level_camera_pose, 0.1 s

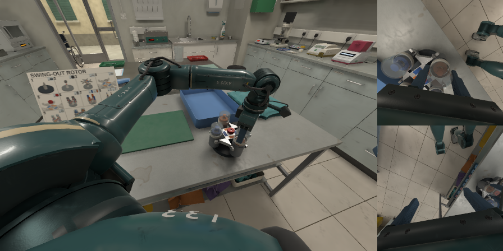R 351 155 86, 0 100 0, -82 0 57, 110. L 207 345 341, 0 100 0, -59 0 -80, 52. Base. Head 35 41. Camera 487, 0 66 76, 100 0 0
R588539272500600500418500557110 L552586335500600500441500420052 B500500500 E500500

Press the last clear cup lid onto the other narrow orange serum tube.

R588539271 L552590335500600500441500419042
